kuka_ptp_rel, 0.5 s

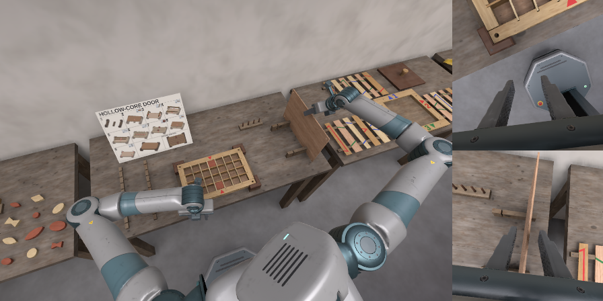R joints 95 75 -99 94 80 -57 23, 676 -565 1055, 50 1 -87, 0 -100 -1, 40. L joints 71 34 -89 140 73 -96 89, 373 121 949, 0 0 -100, -26 -97 0, 49. Torso joints 786. Base. Camera 110 108 1904, 49 -19 -85, -33 -94 2

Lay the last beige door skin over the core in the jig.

R: PTP_REL {A1 0.10, A2 -0.24, A3 -0.18, A4 0.00, A5 -0.44, A6 -0.26, A7 0.25}
R: GRIP(0.1)
